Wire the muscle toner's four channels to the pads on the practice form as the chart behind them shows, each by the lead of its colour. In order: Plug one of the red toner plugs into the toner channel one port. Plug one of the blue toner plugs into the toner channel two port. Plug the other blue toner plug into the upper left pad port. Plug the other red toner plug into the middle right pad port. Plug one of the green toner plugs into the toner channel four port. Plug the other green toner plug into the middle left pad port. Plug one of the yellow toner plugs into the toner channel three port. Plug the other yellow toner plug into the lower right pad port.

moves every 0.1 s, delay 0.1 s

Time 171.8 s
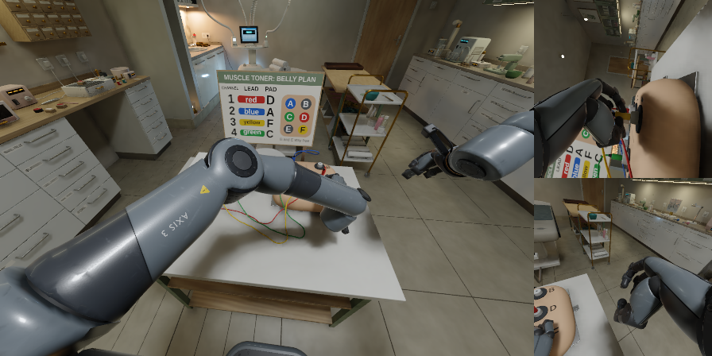C542 R603583349478588542583495556009t517528608i526564608m506543575r487540566e623529232 L556624373472558576429541443000t512461606i525443609m506455563r486457557e484549305 E506542

L500497499
R499499499 L500497499499500501500
hold
Lt508480488i498522484
hold
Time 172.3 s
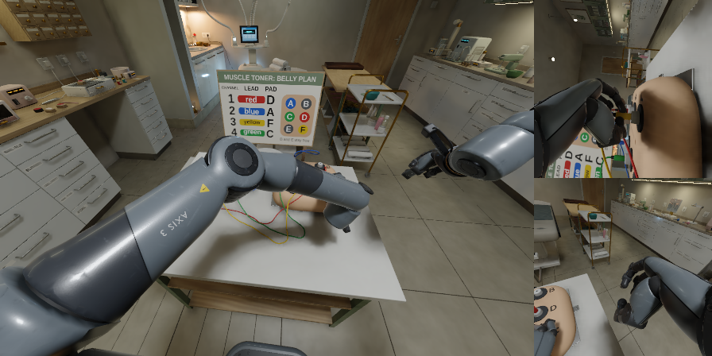C542 R603583349478588542583495556009t517528608i526564608m506543575r487540566e623529231 L556624373469559575427535442000t512462607i525444610m506455563r486457557e484548305 E506542

hold
L499497499t508483490i499520486
Lt507485492i498517489
Lt506491495i499512492m500501502r500501502
L499497499t505501499i500501497m500502507r500502506
Lt503508501i500493499m500501507r500501507
Lt504509501i501492499m500501508r500500507
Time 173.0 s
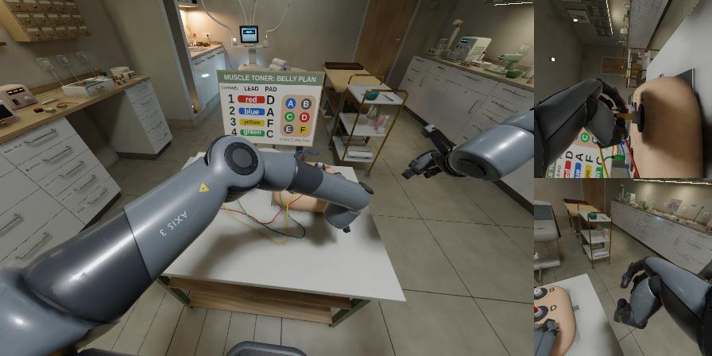C542 R603583349478588542583495556009t517528608i526564608m506543575r487540566e623529232 L556624373469559575427535442000t514465607i525443609m506457567r487459560e484548305 E506542

Lt503508501i501492500m500499506r500501505
Lt501503500i500497500r500501503
hold
Lm500500501
Lm500500501
hold
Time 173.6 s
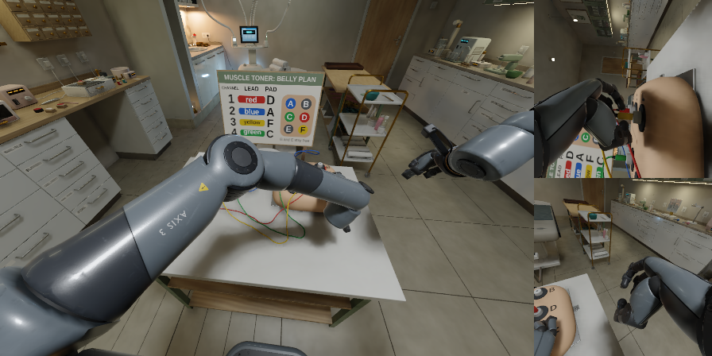C542 R603583349478588542583495556009t517528608i526564608m506543575r487540566e623529232 L556623373469559575426535442009t517472608i526436609m506456575r487460567e484548305 E506542

Lm500500501
hold
L500499499
L502496496500499500500
L504490491499498498500
L506477486499496495500
L503465485498494492500m500500499
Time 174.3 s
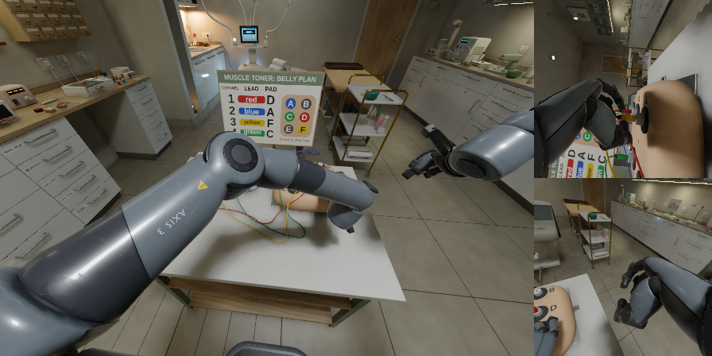C542 R603583349478588542583495556009t517528608i526564608m506543575r487540566e623529232 L557620370469560573428536440009t517472608i526436609m506456576r487460567e484546305 E506542

L489463488497492489500
L473467493497490487500
L458475494497489486500
L449484493496489486500e457479512
L446488493496489487500e453484511
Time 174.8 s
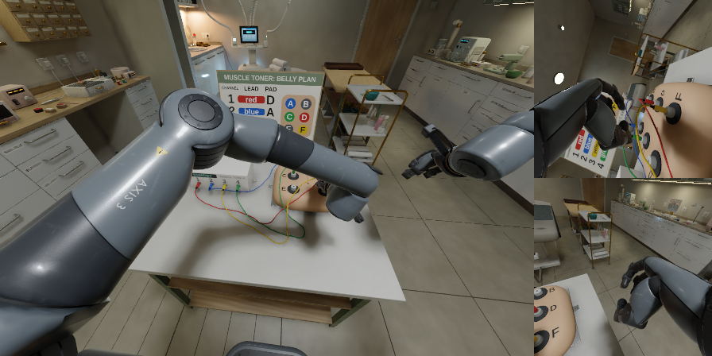C542 R603583349477588542583495556009t517528608i526564608m506543575r487540566e623529232 L545604365472570565448546428009t517472608i526436609m506456575r487460567e474532308 E506542

L445491493496489488500
L445492492497489488500
L446491492497489487500
L445491492496489487500
L444491492496489488500
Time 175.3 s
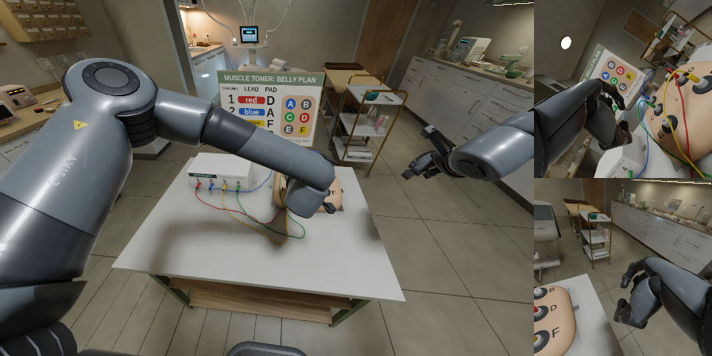C542 R603584349477588542583495556009t517528608i526564608m506543575r487540566e623529232 L517599360479580556475551418009t517472608i526436609m506456575r487460567e449524311 E506542

L443492492497490488500
L444492492497490487500
L444492492496489487500
L444492492496489488500
L444492492496490488500
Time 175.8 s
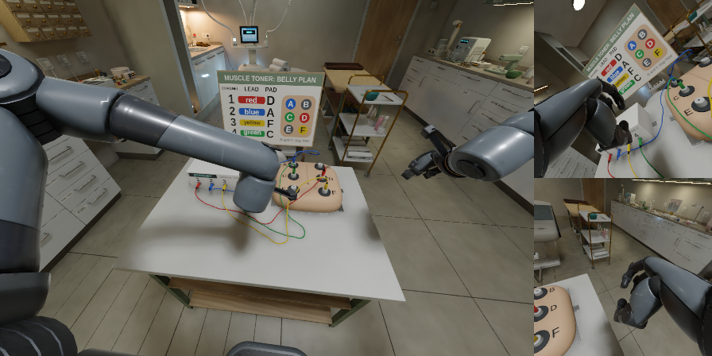C542 R603584349477588542583495556009t517528608i526564608m506543575r487540566e623529232 L488595355490587548502548412009t517472608i526436609m506456575r487460567e420520303 E506542

L444492492496490488500
L444491491497489487500
L445491491497489487500
L446492492496490488500
L445492492496490488500
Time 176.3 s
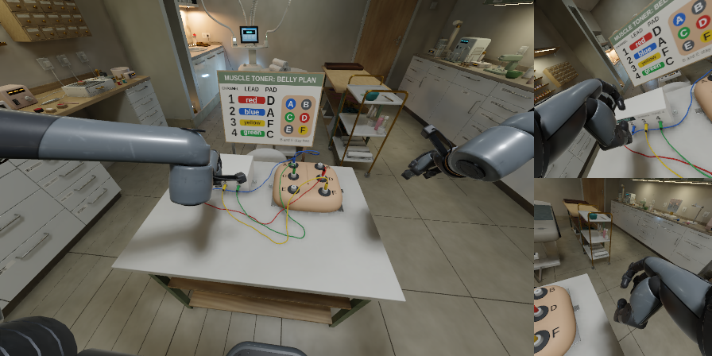C542 R603584349477588542583495556009t517528608i526564608m506543575r487540566e623529232 L459590351503591541530539413009t517472608i526436609m506456575r487460567e391521281 E506542

L445492491497490488500
L445491491497490487500
L445491491496490487500
L445490491496491488500e492524439
L446489491497491488500e498524445
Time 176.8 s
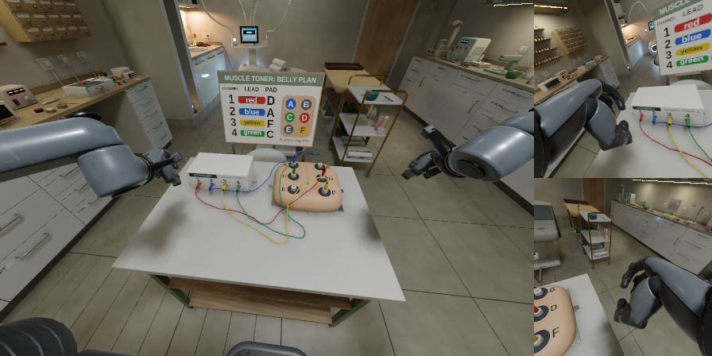C542 R603584349477588542583495556009t517528608i526564608m506543575r487540566e623529232 L431586346517591537552523418009t517472608i526436609m506456575r487460567e376531246 E506542

L447489491497491488500e502521453
L450490491497492490500e505515463
L455489493498493491500e505513471
L467492495498494493500
L480495497499496496500
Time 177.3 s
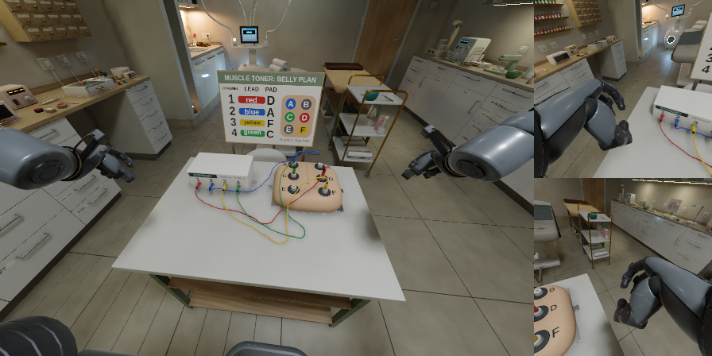C542 R603584349478588542583495556009t517528608i526564608m506543575r487540566e623530232 L405580342530588537567508426009t517472608i526436609m506456575r487460567e377542223 E506542

L491499498
hold
hold
L500500500
hold
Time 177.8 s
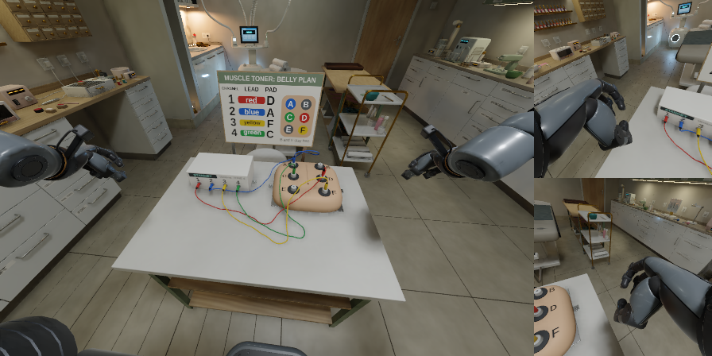C542 R603584349478588542583495556009t517528608i526564608m506543575r487540566e623529232 L402579341531588537569506428009t517472608i526436609m506456575r487460567e378543220 E506542

hold
hold
hold
hold
hold
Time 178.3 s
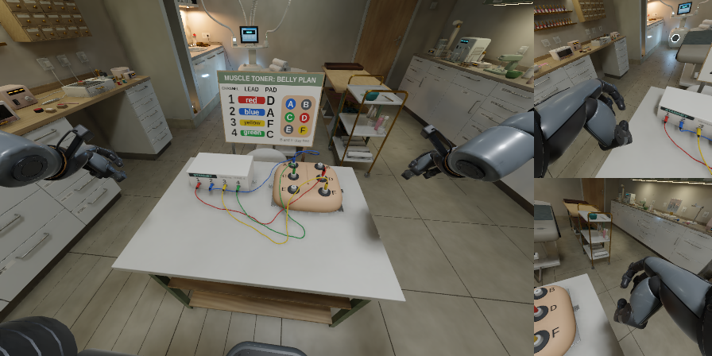C542 R603584349478588542583495556009t517528608i526564608m506543575r487540566e623529232 L402579341531588537569506428009t517472608i526436609m506456575r487460567e378543220 E506542

done
